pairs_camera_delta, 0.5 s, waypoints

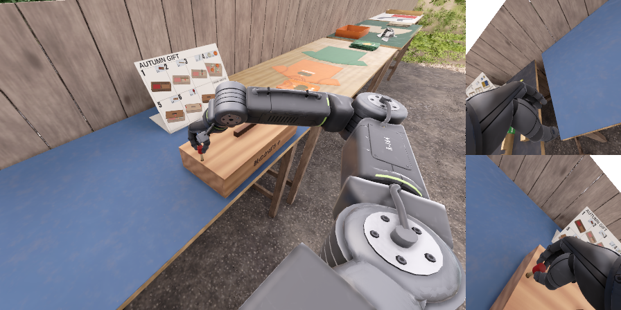R -92 -20 549, -4 71 71, -75 -49 45, 10, tips 13 29 103, 19 52 104, 5 51 104, -9 36 47, -18 35 43. L -499 366 65, 0 73 68, 89 30 -33, 44, tips 13 -11 105, 17 -67 105, 3 -68 105, -11 -68 102, -24 -70 92. Base. Head -40 43. Camera 504, 0 -73 -68

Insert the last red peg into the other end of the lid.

R: position x=+0 y=+9 z=+7 grip=-10 thumb thumb_x=+2 thumb_y=+17 thumb_z=-7 index index_x=-2 index_y=-12 index_z=-5 middle middle_x=+0 middle_y=-6 middle_z=-3 ring ring_x=+0 ring_y=+0 ring_z=+0 little little_x=+1 little_y=-1 little_z=+1 | L: position x=+0 y=+0 z=+0 grip=+1 thumb thumb_x=+0 thumb_y=+0 thumb_z=+0 index index_x=+0 index_y=+0 index_z=+0 middle middle_x=+0 middle_y=+0 middle_z=+0 ring ring_x=+0 ring_y=+0 ring_z=+0 little little_x=+0 little_y=+0 little_z=+0
